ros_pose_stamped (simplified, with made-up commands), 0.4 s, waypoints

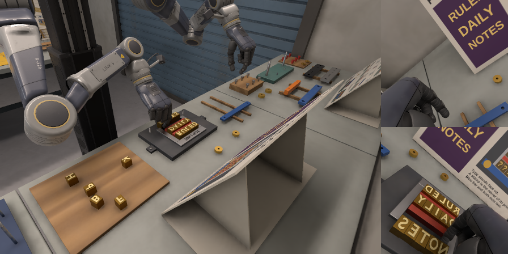R 320 41 887, 0 1 -100, 100 1 0, 8, tips 15 30 124, 15 62 125, 7 45 63, -10 42 56, -22 42 51. L 410 325 1023, 0 0 -100, -100 1 0, 10, tips 15 -29 124, 15 -64 125, 6 -43 74, -10 -40 66, -21 -39 60. Base. Camera 771 -351 1305, -51 62 -59, 75 66 5
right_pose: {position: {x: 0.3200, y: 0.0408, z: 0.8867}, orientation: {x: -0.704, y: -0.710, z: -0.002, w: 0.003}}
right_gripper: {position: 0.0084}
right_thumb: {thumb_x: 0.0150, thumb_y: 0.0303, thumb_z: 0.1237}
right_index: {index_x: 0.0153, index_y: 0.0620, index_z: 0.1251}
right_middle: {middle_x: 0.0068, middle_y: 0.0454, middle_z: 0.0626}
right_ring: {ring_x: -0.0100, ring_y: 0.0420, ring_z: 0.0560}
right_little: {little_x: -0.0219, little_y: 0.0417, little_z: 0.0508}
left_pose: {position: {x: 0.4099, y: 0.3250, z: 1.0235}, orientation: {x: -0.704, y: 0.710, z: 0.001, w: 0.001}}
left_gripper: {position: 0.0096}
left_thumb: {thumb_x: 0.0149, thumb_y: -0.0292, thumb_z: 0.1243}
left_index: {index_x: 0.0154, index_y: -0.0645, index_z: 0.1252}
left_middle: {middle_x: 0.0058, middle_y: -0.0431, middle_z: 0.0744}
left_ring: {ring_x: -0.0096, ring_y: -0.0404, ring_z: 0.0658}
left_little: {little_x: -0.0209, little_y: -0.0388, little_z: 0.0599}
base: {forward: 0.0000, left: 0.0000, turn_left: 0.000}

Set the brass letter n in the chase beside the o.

right_pose: {position: {x: 0.3202, y: 0.0407, z: 0.8866}, orientation: {x: -0.704, y: -0.710, z: -0.002, w: 0.003}}
right_gripper: {position: 0.0099}
right_thumb: {thumb_x: 0.0146, thumb_y: 0.0289, thumb_z: 0.1239}
right_index: {index_x: 0.0154, index_y: 0.0639, index_z: 0.1251}
right_middle: {middle_x: 0.0067, middle_y: 0.0446, middle_z: 0.0634}
right_ring: {ring_x: -0.0100, ring_y: 0.0425, ring_z: 0.0560}
right_little: {little_x: -0.0215, little_y: 0.0417, little_z: 0.0507}
left_pose: {position: {x: 0.4100, y: 0.3254, z: 1.0233}, orientation: {x: -0.704, y: 0.710, z: 0.001, w: 0.002}}
left_thumb: {thumb_x: 0.0148, thumb_y: -0.0283, thumb_z: 0.1245}
left_index: {index_x: 0.0150, index_y: -0.0641, index_z: 0.1250}
left_middle: {middle_x: 0.0057, middle_y: -0.0431, middle_z: 0.0746}
left_ring: {ring_x: -0.0097, ring_y: -0.0405, ring_z: 0.0651}
left_little: {little_x: -0.0206, little_y: -0.0387, little_z: 0.0599}
base: {forward: 0.0003, left: 0.0002, turn_left: 0.000}
